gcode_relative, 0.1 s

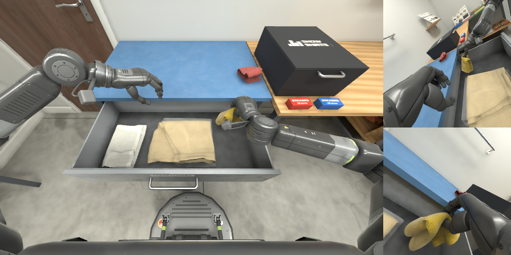R 540 -201 144, 49 0 -87, 87 0 49, 6, tips 15 36 124, 25 57 126, 6 57 126, -10 43 56, -22 42 51. L 480 135 274, 13 -28 -95, -42 85 -31, 31, tips 15 -24 124, 21 -69 125, 4 -70 125, -12 -71 121, -28 -72 109. Base. Head 0 48. Camera 148 0 597, 54 0 -84, 0 -100 0

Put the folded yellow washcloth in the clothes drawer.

T1 G91 G1 X-1.4 Y0.1 Z-5.6 A0.0 B-0.7 C0.0 S0.2
T2 G91 G1 X0.0 Y0.0 Z0.0 A0.0 B0.0 C0.0 S31.3
